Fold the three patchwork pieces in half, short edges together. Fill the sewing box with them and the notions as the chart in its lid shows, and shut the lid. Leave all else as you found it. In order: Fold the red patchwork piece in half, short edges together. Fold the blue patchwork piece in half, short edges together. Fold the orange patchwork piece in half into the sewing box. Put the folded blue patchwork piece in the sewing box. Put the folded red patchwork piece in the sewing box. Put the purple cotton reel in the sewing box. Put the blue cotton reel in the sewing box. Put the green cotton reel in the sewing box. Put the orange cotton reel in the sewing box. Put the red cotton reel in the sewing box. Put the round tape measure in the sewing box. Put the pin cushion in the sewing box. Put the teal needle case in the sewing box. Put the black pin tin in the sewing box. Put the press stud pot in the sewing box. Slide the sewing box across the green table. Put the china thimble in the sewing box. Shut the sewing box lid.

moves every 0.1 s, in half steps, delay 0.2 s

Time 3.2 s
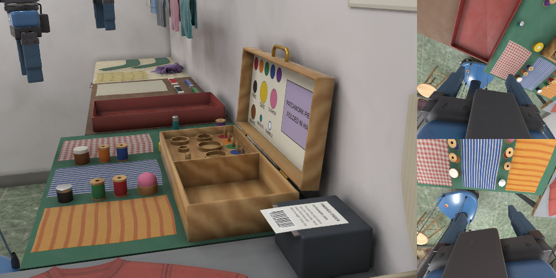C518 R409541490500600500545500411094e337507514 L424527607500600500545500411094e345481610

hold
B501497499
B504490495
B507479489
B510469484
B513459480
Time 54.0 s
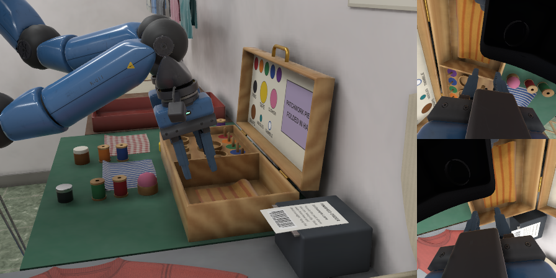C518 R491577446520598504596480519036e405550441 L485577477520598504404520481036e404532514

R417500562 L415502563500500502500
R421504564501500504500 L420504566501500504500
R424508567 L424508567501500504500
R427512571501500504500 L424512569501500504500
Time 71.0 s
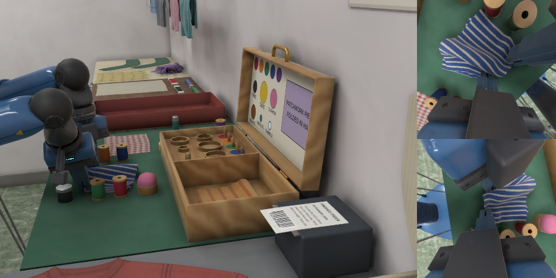C518 R430599486502585552597486519002e352556435 L431601503512599492417505444002e354557543

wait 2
R502498500496500499500 L495496509500506500500
R502496502489502498500 L493492517502512500500
R502494502486502498500 L493490519504514499500
R504494501483502497500 L493492521504512501500
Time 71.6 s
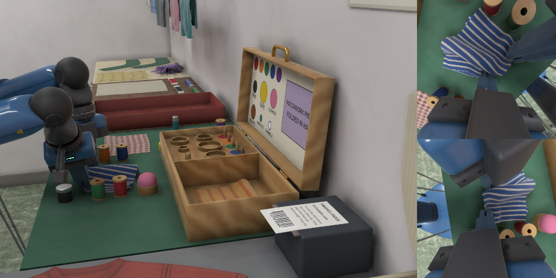C518 R430598486503587549597486518002e352556435 L431600505512599491415506448002e353557544

R507494503483502497500 L496492523504514501500
R505494503483502497500 L496490523506514501500
R505494503481502497500 L496490525506516501500
R505492503479504495500 L496492525506516499500
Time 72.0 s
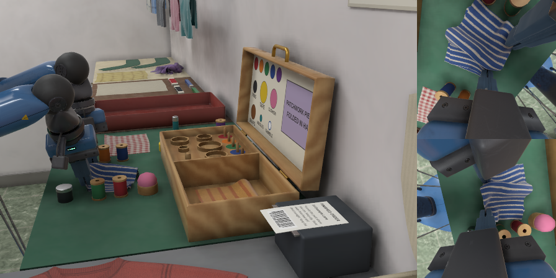C518 R431597487506592538597486519002e355556434 L430598510511599494410507458002e352557545

R505492503477504496500 L496492525508516499500
R505492503477502496500 L496490525508516499500
R507490503479502497500 L498488523506514499500
R509486503481504497500 L501486518506512499500
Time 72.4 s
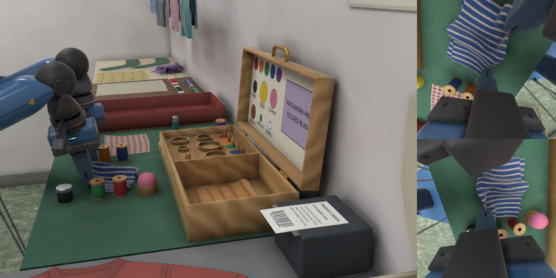C518 R432596488510597521597486519002e360557434 L429596515511599498405510470002e351558545

R511480504485504496500 L504480513508510497500
R513474504485502494500 L508472513507508495500
R517468503487500494500 L512468512505508495500
R521466503489502494500 L516464512505506495500
